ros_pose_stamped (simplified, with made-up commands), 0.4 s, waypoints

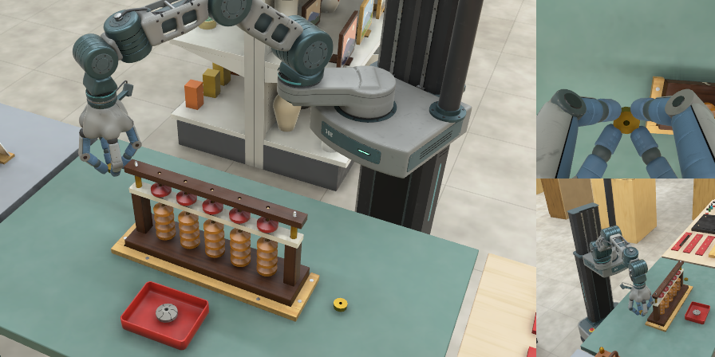R 660 -221 149, 0 0 -100, 36 93 0, 22, tips 0 -20 156, 21 0 157, 0 21 155, -19 0 157. Base. Camera 1262 828 1044, -56 -54 -62, -70 71 1
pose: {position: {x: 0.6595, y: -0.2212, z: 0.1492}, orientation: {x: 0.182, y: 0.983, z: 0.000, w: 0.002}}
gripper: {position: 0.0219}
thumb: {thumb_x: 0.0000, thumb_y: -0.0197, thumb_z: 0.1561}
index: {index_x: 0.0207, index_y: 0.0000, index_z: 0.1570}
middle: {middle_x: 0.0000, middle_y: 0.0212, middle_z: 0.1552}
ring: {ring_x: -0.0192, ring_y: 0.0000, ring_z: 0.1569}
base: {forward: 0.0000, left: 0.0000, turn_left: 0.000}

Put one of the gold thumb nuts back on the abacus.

pose: {position: {x: 0.6596, y: -0.2052, z: 0.2312}, orientation: {x: -0.160, y: 0.987, z: 0.001, w: -0.002}}
gripper: {position: 0.0069}
thumb: {thumb_x: 0.0000, thumb_y: -0.0139, thumb_z: 0.1535}
index: {index_x: 0.0097, index_y: 0.0000, index_z: 0.1517}
middle: {middle_x: 0.0000, middle_y: 0.0162, middle_z: 0.1523}
ring: {ring_x: -0.0082, ring_y: 0.0000, ring_z: 0.1516}
